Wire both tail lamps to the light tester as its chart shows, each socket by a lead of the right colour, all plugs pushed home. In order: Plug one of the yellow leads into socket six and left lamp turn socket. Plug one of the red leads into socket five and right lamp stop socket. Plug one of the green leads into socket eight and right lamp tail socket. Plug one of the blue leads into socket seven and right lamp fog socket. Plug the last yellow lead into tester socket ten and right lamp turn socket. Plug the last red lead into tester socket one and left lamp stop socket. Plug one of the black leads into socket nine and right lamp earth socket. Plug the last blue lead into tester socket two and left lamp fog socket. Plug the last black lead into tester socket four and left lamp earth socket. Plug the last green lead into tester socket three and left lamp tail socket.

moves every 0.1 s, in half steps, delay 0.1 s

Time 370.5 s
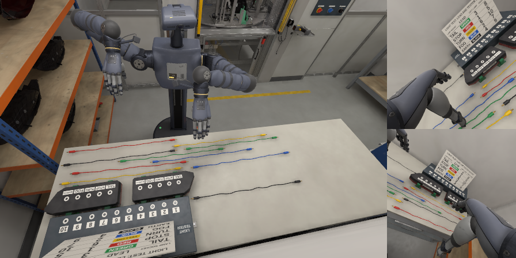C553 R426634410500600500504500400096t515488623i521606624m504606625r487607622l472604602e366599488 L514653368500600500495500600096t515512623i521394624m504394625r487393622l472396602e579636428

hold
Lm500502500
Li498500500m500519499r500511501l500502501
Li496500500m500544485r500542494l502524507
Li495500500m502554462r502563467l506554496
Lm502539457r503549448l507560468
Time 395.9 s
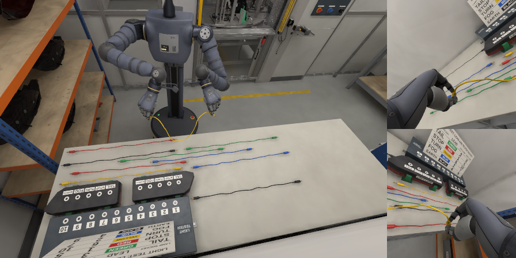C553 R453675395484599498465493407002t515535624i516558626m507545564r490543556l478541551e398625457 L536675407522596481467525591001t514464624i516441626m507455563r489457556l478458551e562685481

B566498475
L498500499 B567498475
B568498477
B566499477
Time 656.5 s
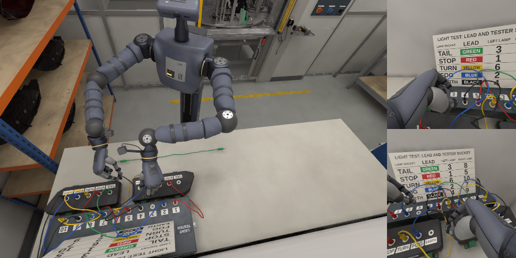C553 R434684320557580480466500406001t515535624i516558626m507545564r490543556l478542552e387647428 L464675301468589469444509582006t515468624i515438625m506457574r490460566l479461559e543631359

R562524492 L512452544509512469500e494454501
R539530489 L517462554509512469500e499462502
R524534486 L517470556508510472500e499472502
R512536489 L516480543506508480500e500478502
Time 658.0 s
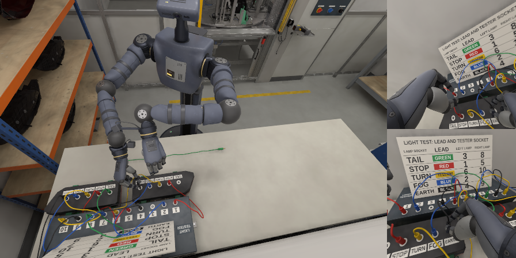C553 R450697316557580480466500406001t515535624i516558626m507545564r490543556l478542552e398653423 L470661318496598480460516590006t515468624i515438625m506457574r490460566l479461559e542618359

hold
hold
R500504500
R500508500
R500512500
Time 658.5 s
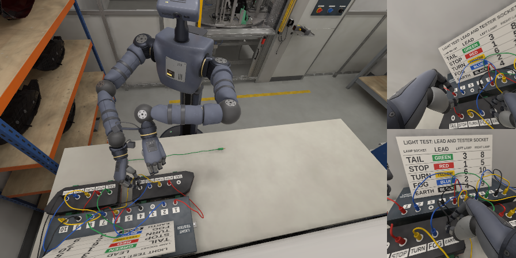C553 R450697316557580480466500406001t515535624i516558626m507545564r490543556l478542552e398653423 L470661318496598480460517590006t515468624i515438625m506457574r490460566l479461559e542619359

R498512499
R498512499
R500508500
hold
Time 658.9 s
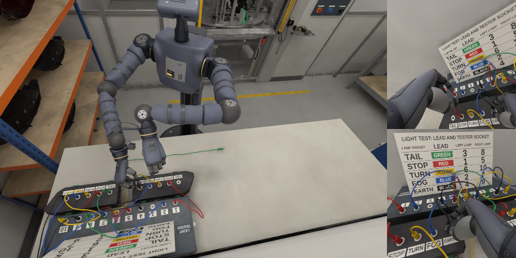C553 R450700316557580480466500406001t515535624i516558626m507545564r490543556l478542552e399655423 L470662318496598480460517590006t515468624i515438625m506457574r490460566l479461559e542619359

hold
R500502500
R500504500t501510497i502489496
R500506500t501515495i503484494
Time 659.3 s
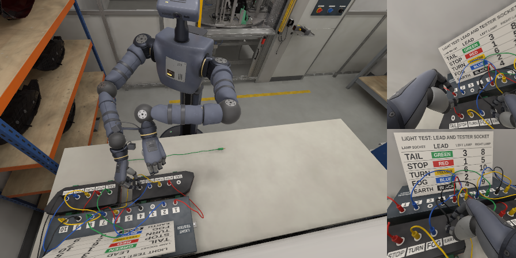C553 R450700316557580480466500406001t515535624i516558626m507545564r490543556l478542552e399655423 L470661318496598480460517590006t515468624i515438625m506457574r490460566l479461559e542619359

R500510500t501519493i503481492
R500514500t502523491i503478490m500500499l501500500e502502500
R500520500t503526489i504475488e502502500
R498524500t503529487i505472486l500500499
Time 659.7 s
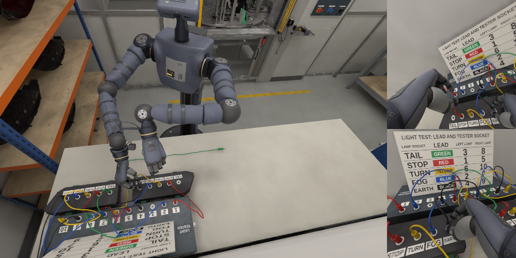C553 R450701316557580480466500406000t515536624i517557626m507545563r490543557l478542552e399655423 L470661318496598480460517590006t515468624i515438625m506457574r490460566l479461559e542619359

R498524500t504532484i505469483
R500528500t504535482i507466481
R500534502
R500536500t503534483
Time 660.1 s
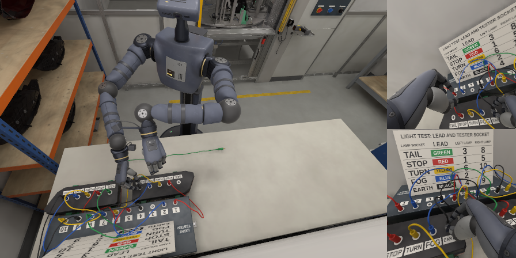C553 R450702316557579479466499406000t516536624i516556626m507545563r490543556l478542551e399656423 L470661318496598480460517590006t515468624i515438625m506457574r490460566l479461559e542619359

R500536500i507465480
R502532500
hold
hold
R502526500
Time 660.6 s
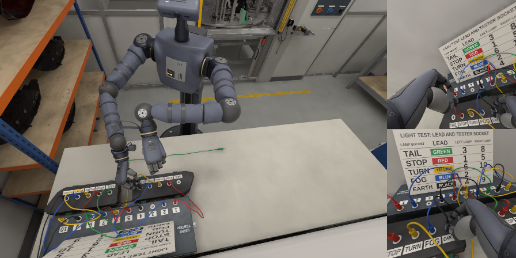C553 R449704316557579478466499406000t517536624i517556626m507545563r490543556l478542551e400657423 L470661318496598480460517590006t515468624i515438625m506457574r490460566l479461559e542619359

R502518500t502526488i505473486
R502510500502500501500t500509497i501490497
R500500500500500500500t500499500i500501500
R500496500t500498500i500502500
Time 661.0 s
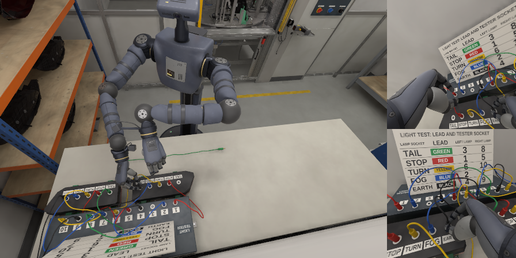C553 R450703316557579479466499406001t516535624i516557626m507545563r490543556l478542551e399657423 L470661318496598480460517590006t515468624i515438625m506457574r490460566l479461559e542619359

R500492500t500498500i500503500
R498486500t501497500i500503500
R495480503
R487470507t500499500i499502500m500500501r500500501l500500501 L500500502500500498500
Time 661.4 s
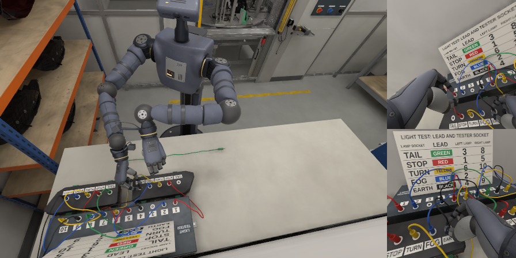C553 R449701316557579479466499406006t517531624i516560626m507545563r490543556l478542551e398656423 L470661318496598480460516590006t515468624i515438625m506457574r490460566l479461559e542619359

R480460511500500502500t499500500m500498504r500499502l501498504 L501500506501502496500
R469456524502500510500m500499507r500498506l500499503e464468512 L506500517502506491500
R460456538506500517500t499501500m500500505r500499504l501498505e454458521 L511502530503508485500
R452460552508500525500m500500503l500500503e450452524 L515508540503510479500
